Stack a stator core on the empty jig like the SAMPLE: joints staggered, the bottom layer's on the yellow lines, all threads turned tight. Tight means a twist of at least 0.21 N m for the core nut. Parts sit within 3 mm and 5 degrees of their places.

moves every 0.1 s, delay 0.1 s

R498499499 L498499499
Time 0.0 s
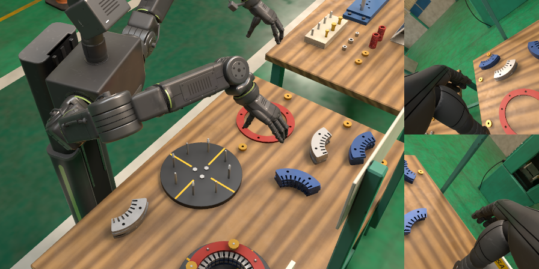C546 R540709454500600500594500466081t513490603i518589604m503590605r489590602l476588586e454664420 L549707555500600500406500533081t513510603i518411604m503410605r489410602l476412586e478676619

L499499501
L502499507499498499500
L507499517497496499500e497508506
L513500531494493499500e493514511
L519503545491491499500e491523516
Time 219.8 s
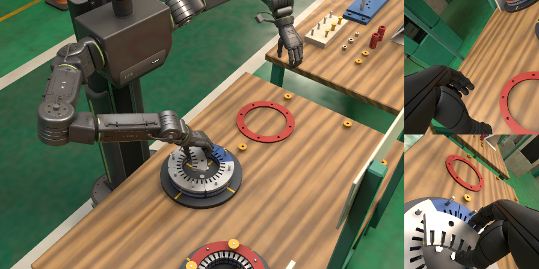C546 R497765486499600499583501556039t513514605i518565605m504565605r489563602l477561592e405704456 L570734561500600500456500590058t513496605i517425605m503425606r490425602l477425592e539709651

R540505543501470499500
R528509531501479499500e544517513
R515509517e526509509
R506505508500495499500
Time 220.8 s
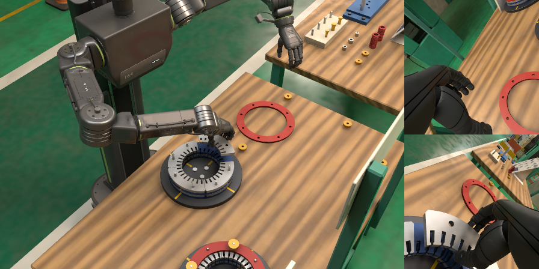C546 R512768501500600500559500581039t513514605i518565605m504565605r489563602l477561592e430710461 L570734561500600500456500590058t513496605i517425605m503425606r490425602l477425592e539709651

R496501499
R496503500
R498505500
R498506500
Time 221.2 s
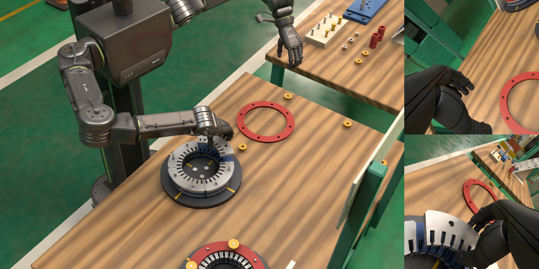C546 R511769500500600500559500581039t513514605i518565605m504565605r489563602l477561592e429711461 L570734561500600500456500590058t513496605i517425605m503425606r490425602l477425592e539709651

R499506500
R498506500
R498505500t500527492m500492498r501496499
R498505501
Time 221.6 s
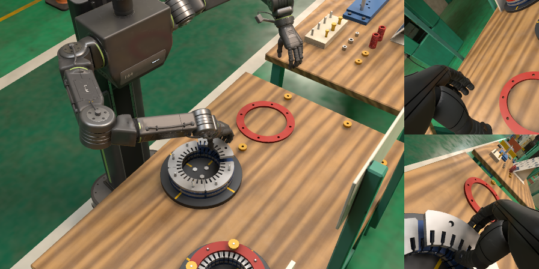C546 R511772500500600500559500581039t513514605i518565605m504565605r489563602l477561592e429712461 L570734561500600500456500590058t513496605i517425605m503425606r490425602l477425592e539709651

R499505501
R499506501
R499506500
R498506500
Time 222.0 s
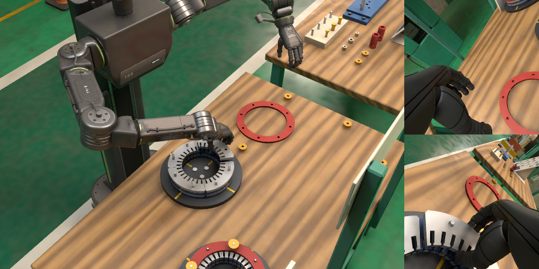C546 R511774500500600500559500581039t513514604i518565605m504565605r490563602l477561592e430714461 L570734561500600500456500590058t513496605i517425605m503425606r490425602l477425592e539709651

R498506500
R498505501
R499505501
R499505500
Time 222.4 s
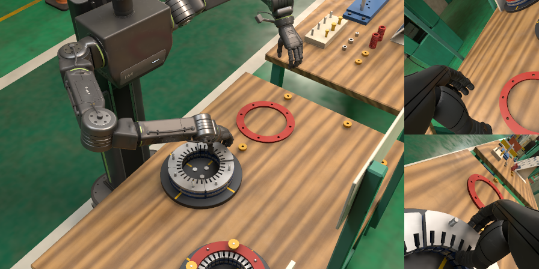C546 R511777501500600500559500581039t513514604i518565605m504565605r490563602l477561592e430715461 L570734561500600500456500590058t513496605i517425605m503425606r490425602l477425592e539709651

R499504500
R498502500
hold
R498499500
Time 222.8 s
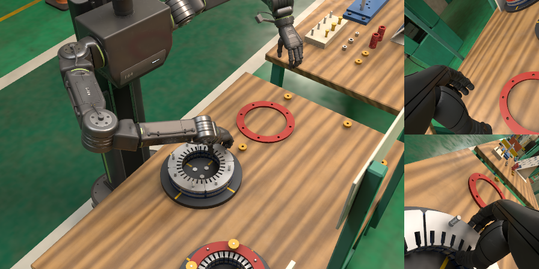C546 R511778501500600500559500581039t513514604i518565605m504565605r490563602l477561592e430716461 L570734561500600500456500590058t513496605i517425605m503425606r490425602l477425592e539709651

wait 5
R498498500
hold
hold
R498499500t500514498i500492499m500496499r500498500
Rt500501500i500499500m500499500r500499500
Rt500499500i500501500m500501500r500501500l500501500
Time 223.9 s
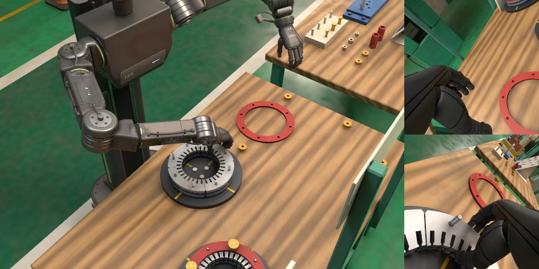C546 R511779500500600500559500581039t513514605i518565605m503565605r489564602l477561592e430716461 L570734561500600500456500590058t513496605i517425605m503425606r490425602l477425592e539709651

Rt500499500i500502500m500502500r500502500l500502500
Rt500499500i500502500m500502500r500503500l500503500
Rt500498500i500503500m500503500r500503500l500504500
Rt500493500i500506500m500506500r500507500l500509500
Rt500494500i500504500m500504500
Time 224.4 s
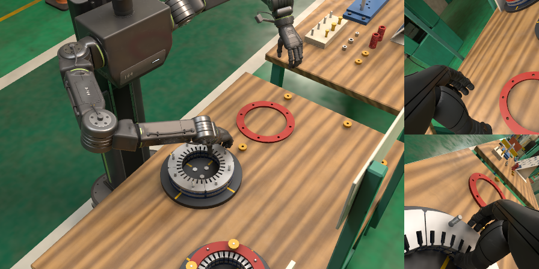C546 R511778500500600500559500581047t513510605i518569606m503569605r489567602l477566592e430716461 L570734561500600500456500590058t513496605i517425605m503425606r490425602l477425592e539709651

Rt500497500
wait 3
R499497500
R499491500
R499482501
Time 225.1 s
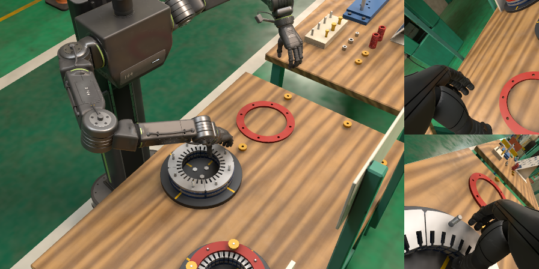C546 R511778500500600500559500581054t513506605i518573606m503572605r489572602l477572592e430716461 L570734561500600500456500590058t513496605i517425605m503425606r490425602l477425592e539709651

R498471501e499483499 Le500499499
R498467501
R498470500
R499479500
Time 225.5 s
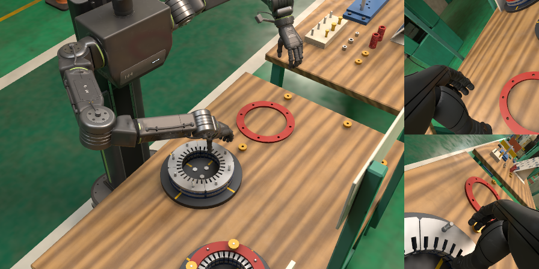C546 R511771501500600500559500581054t513506605i518573606m503572605r489572602l477572592e429712461 L570734561500600500456500590058t513496605i517425605m503425606r490425602l477425592e539709651

hold
hold
hold
hold
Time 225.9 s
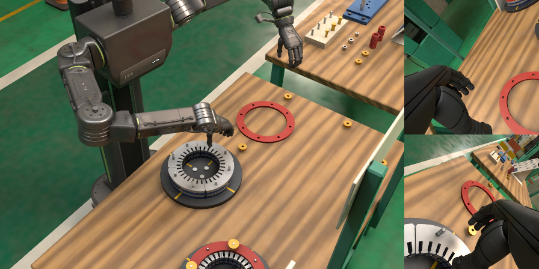C546 R511766501500600500559500581054t513506605i518573606m503572605r489572602l477572592e429710461 L570734561500600500456500590058t513496605i517425605m503425606r490425602l477425592e539709651

R498499500
Lt500502500i500498500m500504499r500501500
Lt500506500i498493500m500519492r500513497l500505501
Lt500511499i497489499m501531477r501535482l503527498
Lt500512499i496489499m502531466r501537466l506541480
Lt500509499i498493499m500518468r501525463l504532462
